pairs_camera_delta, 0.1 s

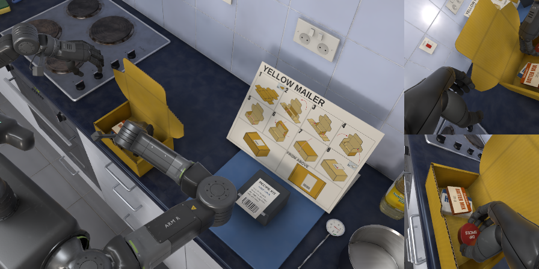R -213 38 1286, -1 60 80, -1 -80 60, 45, tips 16 17 124, 21 77 126, 4 79 125, -12 73 122, -27 74 109. L -366 -207 1268, 16 39 91, -97 25 6, 47, tips 15 -15 125, 21 -78 125, 4 -78 125, -12 -78 121, -27 -81 109. Base. Camera 1108, 1 -61 -80

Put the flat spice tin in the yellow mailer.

R: position x=+0 y=+19 z=+25 grip=-15 thumb thumb_x=+1 thumb_y=+16 thumb_z=-3 index index_x=+0 index_y=-10 index_z=-1 middle middle_x=+0 middle_y=-6 middle_z=-1 ring ring_x=+0 ring_y=+0 ring_z=+0 little little_x=+0 little_y=+0 little_z=+0 | L: position x=+0 y=+0 z=+0 grip=+1 thumb thumb_x=+0 thumb_y=+0 thumb_z=-1 index index_x=+0 index_y=+0 index_z=+0 middle middle_x=+0 middle_y=+1 middle_z=+0 ring ring_x=+0 ring_y=+1 ring_z=+0 little little_x=+0 little_y=+0 little_z=+0 | base forward=+0 left=+0 turn_left=+0.0
